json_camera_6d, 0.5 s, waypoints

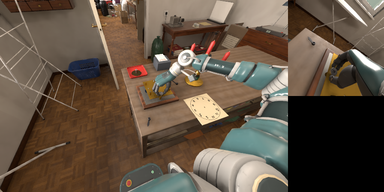R 101 -20 572, 0 64 77, -98 14 -12, 22, tips 16 26 125, 24 63 125, 6 63 125, -10 43 56, -22 42 51. Base. Head -20 50. Camera 1357, 0 -64 -77
{"arm": {"position": [0.101, -0.020, 0.572], "rotation": [0.181, 0.758, -0.626, -0.983, 0.140, -0.115], "gripper": 0.022, "thumb": [0.016, 0.026, 0.125], "index": [0.024, 0.063, 0.125], "middle": [0.006, 0.063, 0.125], "ring": [-0.010, 0.043, 0.056], "little": [-0.022, 0.042, 0.051]}, "base": [0.000, 0.000, 0.000], "head": [-0.348, 0.874]}

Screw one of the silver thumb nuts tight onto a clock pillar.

{"arm": {"position": [0.101, -0.020, 0.571], "rotation": [0.182, 0.758, -0.626, -0.983, 0.140, -0.117], "gripper": 0.032, "thumb": [0.014, 0.023, 0.124], "index": [0.024, 0.070, 0.125], "middle": [0.006, 0.071, 0.125], "ring": [-0.010, 0.041, 0.063], "little": [-0.022, 0.040, 0.057]}, "base": [0.000, 0.000, -0.001], "head": [-0.340, 0.862]}
